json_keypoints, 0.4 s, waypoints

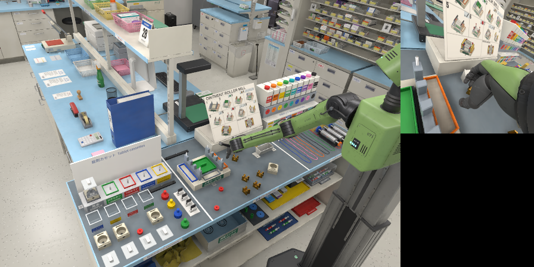R 304 -611 94, 8 -21 -97, -65 -75 11, 41, tips 15 19 124, 24 75 125, 6 75 126, -10 40 66. Base. Camera 1062 528 1209, -36 -73 -58, -91 41 5
{"arm": {"points": [294.2, -585.2, 211.3, 323.4, -588.0, 91.0, 283.8, -633.8, 97.9], "thumb": [15.1, 19.0, 124.4], "index": [23.9, 74.7, 125.3], "middle": [5.9, 75.1, 125.6], "ring": [-10.0, 40.3, 66.5]}, "base": [0.0, 0.0, 0.000]}

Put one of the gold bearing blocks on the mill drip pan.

{"arm": {"points": [297.1, -585.3, 210.8, 325.5, -588.3, 90.4, 286.1, -633.8, 97.5], "thumb": [15.2, 18.9, 124.4], "index": [23.8, 74.4, 125.3], "middle": [5.9, 75.2, 125.6], "ring": [-10.0, 40.3, 66.6]}, "base": [-10.3, 0.2, -0.044]}
